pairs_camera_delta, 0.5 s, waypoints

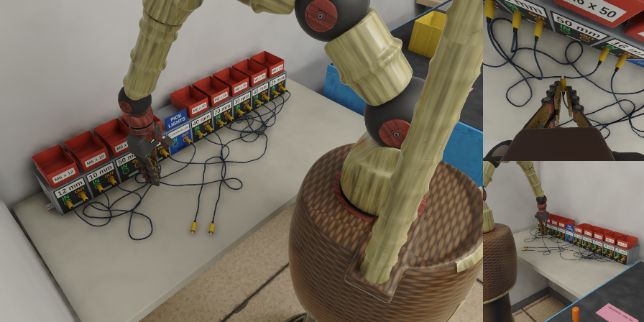R -262 47 1153, 2 73 68, 43 -62 65, 11. Base. Camera 883, -2 -74 -68

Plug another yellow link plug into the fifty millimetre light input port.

position x=-74 y=-2 z=+33 rotation rx=+0.0 ry=+15.9 rz=+15.1 grip=-11 | base forward=+0 left=+0 turn_left=+0.0
